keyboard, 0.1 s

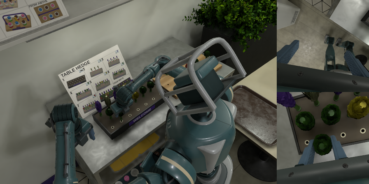R -158 921 761, -23 94 26, 76 0 65, 37. L -256 713 423, -1 100 0, 53 0 85, 110. Base. Camera 1897, -5 71 70, 100 6 0

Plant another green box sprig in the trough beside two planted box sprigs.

R> f2 x9
